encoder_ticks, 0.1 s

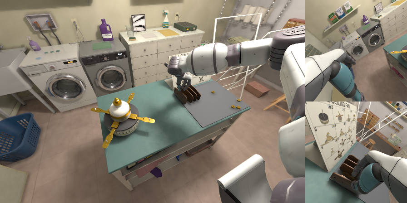R joints 113 60 -122 97 61 -87 130, 673 -523 124, 0 1 -100, 4 -100 -2, 13, tips 21 41 153, 34 75 154, 9 75 155. L joints 13 84 46 125 90 -98 31, 455 477 558, 0 0 -100, -100 0 0, 119, tips 21 14 152, 30 -130 154, 6 -130 154. Torso joints 529. Base. Head -25 46. Camera 151 -34 685, 63 -29 -72, -42 -91 0
3337,2734,661,3149,2745,1063,3531,13,21,41,153,34,75,154,9,75,155,2201,3001,2568,3469,3067,934,2396,119,21,14,152,30,-130,154,6,-130,154,529,0,0,2048,1763,2572

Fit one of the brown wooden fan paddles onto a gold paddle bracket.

3325,2729,661,3144,2740,1068,3538,13,21,41,153,34,75,154,9,75,154,2200,3001,2568,3469,3067,934,2396,119,21,14,152,30,-130,154,6,-130,154,529,0,0,2048,1764,2572
